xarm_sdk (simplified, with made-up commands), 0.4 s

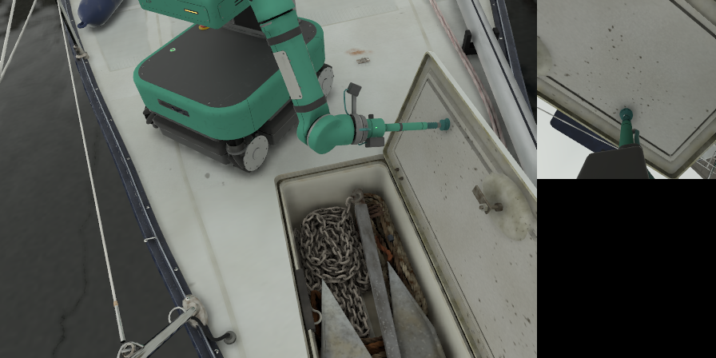R 49 746 276, -70 68 -21, -39 -61 -68, 40. Camera 840 961 990, -46 -50 -74, -60 78 -15
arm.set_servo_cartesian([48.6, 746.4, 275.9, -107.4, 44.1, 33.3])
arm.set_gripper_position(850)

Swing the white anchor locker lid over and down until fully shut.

arm.set_servo_cartesian([42.1, 752.9, 273.9, -107.4, 44.1, 33.2])
arm.set_gripper_position(0)
